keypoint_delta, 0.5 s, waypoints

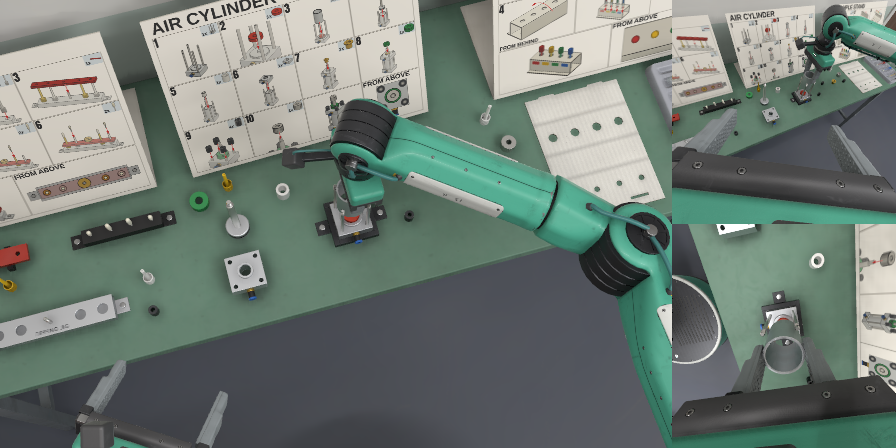R 20 1225 435, -6 100 -1, -27 -1 96, 45. L -190 970 110, 24 57 79, 96 1 -29, 110. Camera 1373, 0 95 30, 100 0 0

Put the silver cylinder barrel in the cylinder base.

R500551499497500511503500491 L500500500500500500500500500
